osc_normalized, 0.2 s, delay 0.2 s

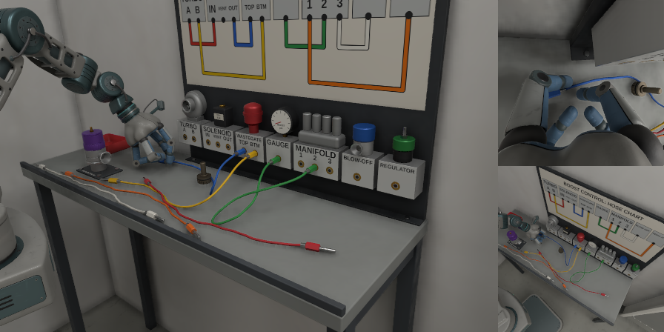R 576 272 19, 42 -32 -85, -60 -80 0, 34, tips 0 -33 157, 2 0 152, 0 20 124, -21 0 124. Base. Camera 61 -771 431, 57 74 -36, 78 -63 -5

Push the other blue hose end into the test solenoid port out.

[-0.061, -0.033, 0.008, -0.013, 0.022, 0.194, 0.58, 0.000, 0.000, 0.000, 0.000, 0.000, 0.000, 0.000, 0.000, 0.000, 0.000, 0.000, 0.000, 0.000, 0.000, 0.000]
